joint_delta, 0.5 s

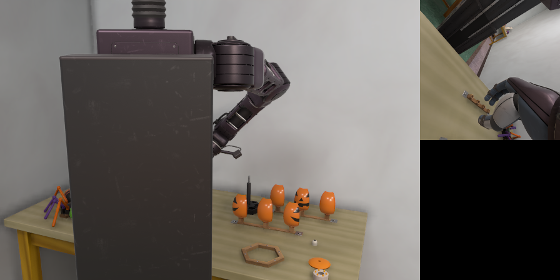R joints 81 29 -126 70 -25 52 33, 469 -81 152, 21 32 -92, -77 63 4, 27, tips 13 20 105, 20 59 106, 6 59 106, -8 34 55, -18 33 50. Torso joints 840. Base. Camera -802 -95 611, 97 -3 -24, -3 -100 0

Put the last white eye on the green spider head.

R500497500499500500502501t500500500i500501500m500500500l500500500 B484431499
